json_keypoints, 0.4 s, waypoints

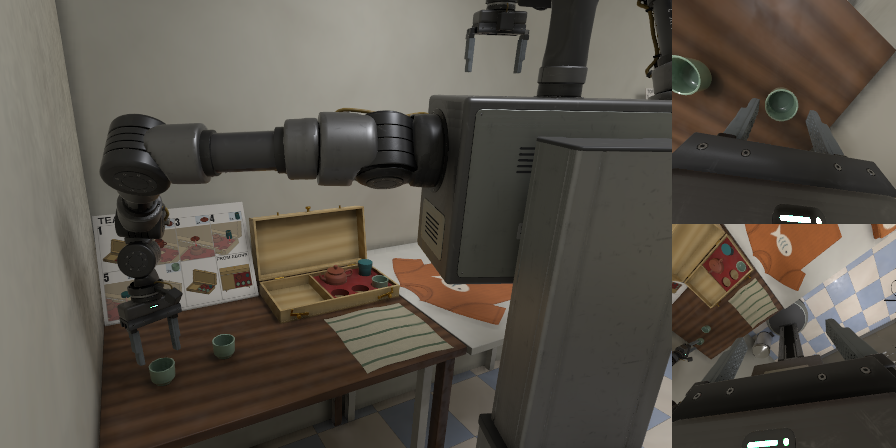R 452 -65 673, 0 0 -100, 0 -100 0, 110. L 202 696 77, -13 -12 -98, -68 74 0, 66. Base. Camera -597 385 619, 95 -7 -31, -7 -100 2
{"right": {"points": [452.0, -65.1, 792.7, 452.0, -0.2, 672.7, 452.1, -130.2, 672.7]}, "left": {"points": [217.7, 709.8, 195.1, 172.9, 727.8, 77.1, 231.4, 664.1, 76.9]}, "base": [0.0, 0.0, 0.000]}

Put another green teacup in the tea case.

{"right": {"points": [452.3, -65.3, 792.6, 452.3, -0.3, 672.6, 452.3, -130.3, 672.6]}, "left": {"points": [219.1, 708.6, 161.6, 174.2, 726.6, 43.6, 232.8, 662.9, 43.3]}}
